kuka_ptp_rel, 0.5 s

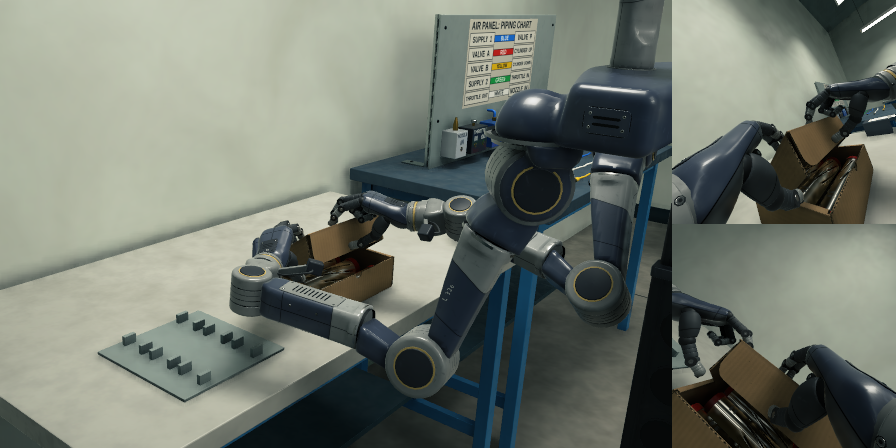R joints -99 41 99 107 26 -31 -66, 532 17 153, 69 25 -67, 64 23 74, 46, tips 14 16 124, 24 77 125, 6 77 125, -10 40 66, -22 39 59. L joints 35 27 -24 70 100 -75 -66, 555 131 124, 20 -80 -57, -51 41 -76, 67, tips 15 -6 125, 24 -90 125, 6 -87 125, -10 -40 66, -21 -39 59. Torso joints 542. Base. Camera -277 1097 610, 58 -75 -31, -78 -62 4

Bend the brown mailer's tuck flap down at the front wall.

R: PTP_REL {A1 -2.05, A2 -2.22, A3 1.37, A4 -0.88, A5 2.37, A6 2.01, A7 -0.14}
R: GRIP(31.0)
L: PTP_REL {A1 1.32, A2 0.67, A3 -1.35, A4 3.11, A5 -5.52, A6 -1.85, A7 -5.20}
L: GRIP(65.0)
L: SET_index({index_x 0.3, index_y 2.1, index_z 0.8})
L: SET_middle({middle_x -0.5, middle_y -1.1, middle_z 0.1})
